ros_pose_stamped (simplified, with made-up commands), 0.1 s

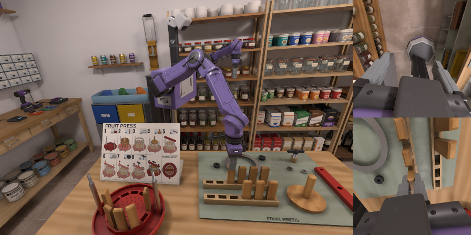R 537 -414 137, 0 0 -100, 40 -92 0, 13. L 376 320 381, 0 0 -100, 22 -97 0, 94. Base. Camera 642 -1009 625, -48 78 -40, 87 49 -7
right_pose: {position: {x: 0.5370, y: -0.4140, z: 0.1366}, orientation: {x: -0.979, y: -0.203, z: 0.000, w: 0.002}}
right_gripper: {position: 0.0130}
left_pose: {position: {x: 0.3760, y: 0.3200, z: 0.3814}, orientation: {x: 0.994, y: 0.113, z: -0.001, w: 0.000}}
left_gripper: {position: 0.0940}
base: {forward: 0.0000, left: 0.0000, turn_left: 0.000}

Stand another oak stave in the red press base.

right_pose: {position: {x: 0.5089, y: -0.4364, z: 0.1744}, orientation: {x: -0.987, y: -0.161, z: 0.001, w: 0.003}}
right_gripper: {position: 0.0000}
left_pose: {position: {x: 0.3752, y: 0.3204, z: 0.3815}, orientation: {x: 0.994, y: 0.113, z: 0.000, w: 0.000}}
